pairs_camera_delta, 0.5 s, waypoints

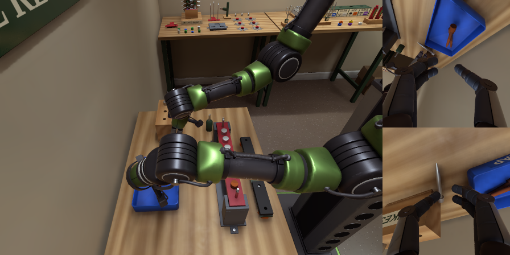R -56 44 836, -15 72 68, -22 64 -73, 22, tips 0 -20 146, 12 19 147, -12 19 146. L -116 120 593, -12 15 98, -90 40 -17, 31, tips 0 25 146, 12 -24 147, -12 -23 146. Base. Camera 684, -3 -72 -69

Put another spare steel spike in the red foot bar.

R: position x=+2 y=+30 z=+51 rotation rx=+0.2 ry=+6.6 rz=-2.8 grip=+1 index index_x=+0 index_y=+0 index_z=+0 middle middle_x=+0 middle_y=+0 middle_z=+0 | L: position x=+0 y=+0 z=+0 thumb thumb_x=+0 thumb_y=+0 thumb_z=+0 index index_x=+0 index_y=-1 index_z=+0 middle middle_x=+0 middle_y=+0 middle_z=+0 | base forward=+0 left=+0 turn_left=+0.0
